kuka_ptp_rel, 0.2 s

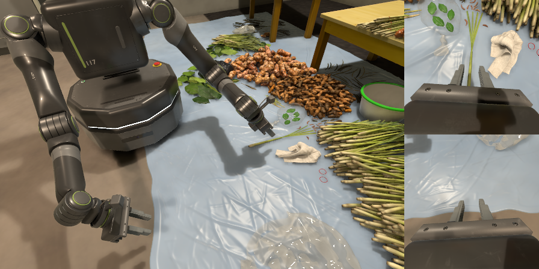R joints 50 -1 37 43 -73 103, 671 -14 106, 11 62 -78, 99 -17 0, 35. L joints 7 33 87 -3 -92 -94, 439 559 75, 2 59 -81, 100 -4 0, 34. Torso joints 28. Camera 989 112 708, -71 18 -68, 33 94 -9

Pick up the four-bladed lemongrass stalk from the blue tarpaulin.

R: PTP_REL {A1 -0.30, A2 0.09, A3 1.23, A4 -0.15, A5 -0.76, A6 0.56}
L: PTP_REL {A1 -0.04, A2 0.25, A3 0.50, A4 0.25, A5 -0.46, A6 0.00}
SET_torso({t1 -11.7})
